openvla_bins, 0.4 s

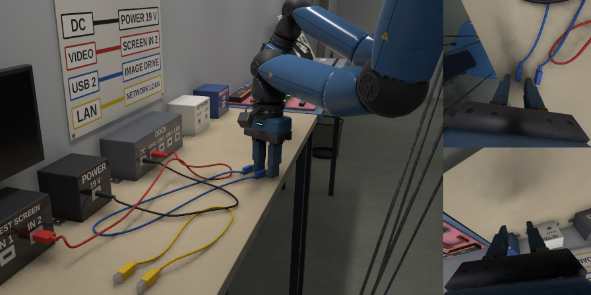R 119 -173 1290, -33 81 49, -52 28 -81, 40. L 98 47 1010, 0 95 33, -68 -24 69, 31. Base. Camera 389, 0 -95 -33

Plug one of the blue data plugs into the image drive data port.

128 128 128 128 128 128 108 128 128 128 128 128 128 0 128 128 128
